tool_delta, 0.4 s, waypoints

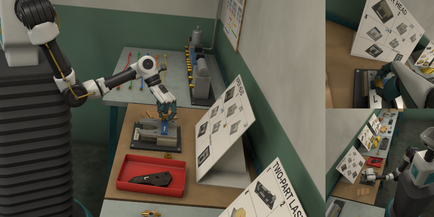R 70 684 1390, 0 100 0, 82 0 -58, 18, tips 9 30 123, 25 61 124, 6 66 125, -10 42 56, -22 42 51. Base. Camera 764, 4 42 90, 100 -9 0

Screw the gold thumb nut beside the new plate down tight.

R498501499500500498507t500496500i500504500m500504500r500499501l500500501
